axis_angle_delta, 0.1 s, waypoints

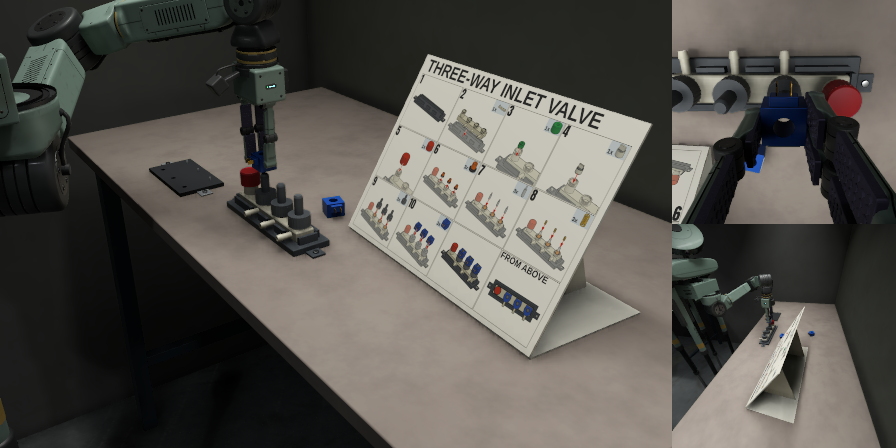R 607 32 973, 0 0 -100, 1 100 0, 31. Base. Camera 85 -993 1391, 49 76 -44, 83 -55 -2

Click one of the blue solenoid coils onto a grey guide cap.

position: -0.1 0.0 -0.9; rotation: -0.05 -0.26 0.96 1.0; gripper: 2.1
base: 0.0 0.0 0.0
